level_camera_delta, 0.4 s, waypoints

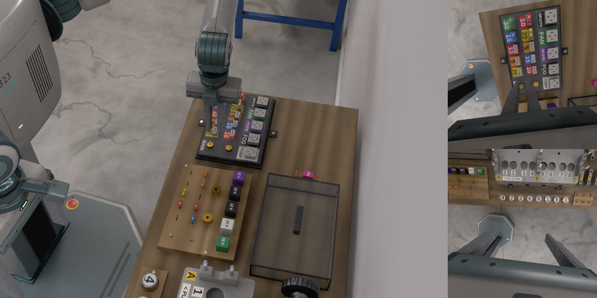R -300 769 415, 0 100 0, -32 0 -95, 128. L -21 1025 923, 0 100 0, 98 0 -21, 17. Camera 1085, 0 77 64, 100 0 0

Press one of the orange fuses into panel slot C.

R500500500500500500500 L480511395499500500500
